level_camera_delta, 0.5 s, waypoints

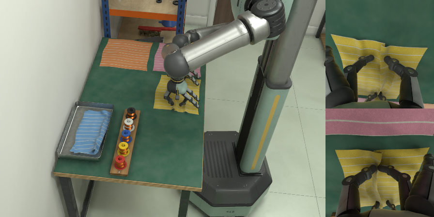R 133 1279 1463, 4 100 0, 100 -4 -9, 1, tips 0 -16 141, 23 98 133, 0 3 139, -23 94 136. L 116 1277 1297, 3 100 0, -100 3 9, 22, tips 0 19 143, 23 -102 129, 0 -21 146, -23 -102 129. Base. Camera 1294, 3 71 70, 100 -4 0

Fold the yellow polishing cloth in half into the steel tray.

R501501500500500499534t500490505i500505496m500520508r500508492 L499503500500500500512t500507503i500499500m500498501r500499500 B500500500
